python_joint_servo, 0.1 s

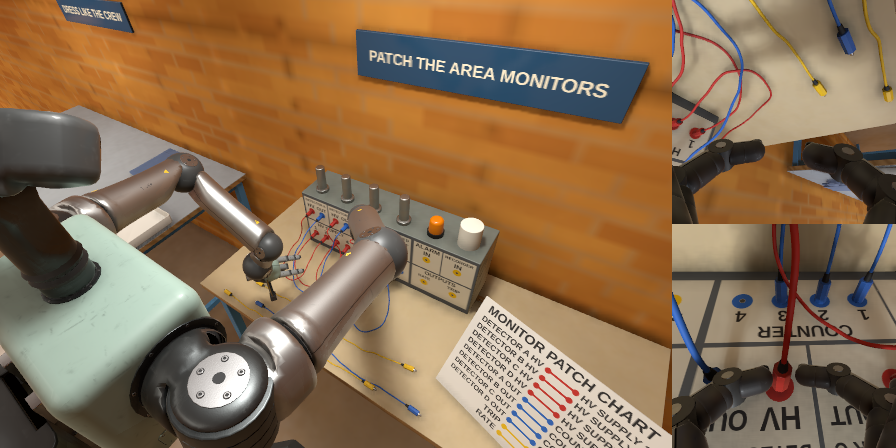R joints 81 3 -121 53 -38 -14 49, 755 -33 171, 54 6 -84, -10 100 0, 16, tips 0 -18 129, 23 95 135, 0 16 131, -23 93 137. L joints 80 21 -124 104 -85 -43 148, 487 237 153, 39 42 -82, -77 63 -5, 27, tips 0 23 129, 23 -101 130, 0 -22 130, -23 -103 129. Torso joints 928. Base. Camera 35 -467 1071, 56 48 -68, 59 -80 -9
right.servo_j([1.421, 0.054, -2.110, 0.926, -0.662, -0.249, 0.859])
right.gripper.move(0.016)
right.move_thumb(0.000, -0.018, 0.129)
right.move_index(0.023, 0.095, 0.135)
right.move_middle(0.000, 0.016, 0.131)
right.move_ring(-0.023, 0.093, 0.137)
left.servo_j([1.402, 0.365, -2.157, 1.820, -1.476, -0.752, 2.577])
left.gripper.move(0.027)
left.move_thumb(0.000, 0.023, 0.129)
left.move_index(0.023, -0.101, 0.130)
left.move_middle(0.000, -0.022, 0.130)
left.move_ring(-0.023, -0.103, 0.129)
torso.move(0.928)
base.move(0.000, 0.000, 0.000)

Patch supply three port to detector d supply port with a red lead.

right.servo_j([1.420, 0.057, -2.099, 0.950, -0.683, -0.281, 0.892])
right.gripper.move(0.024)
right.move_thumb(0.000, -0.021, 0.129)
right.move_index(0.023, 0.109, 0.123)
right.move_middle(0.000, 0.019, 0.131)
right.move_ring(-0.023, 0.105, 0.127)
left.servo_j([1.403, 0.366, -2.158, 1.822, -1.477, -0.753, 2.579])
left.move_thumb(0.000, 0.022, 0.129)
left.move_index(0.023, -0.103, 0.129)
left.move_ring(-0.023, -0.103, 0.128)
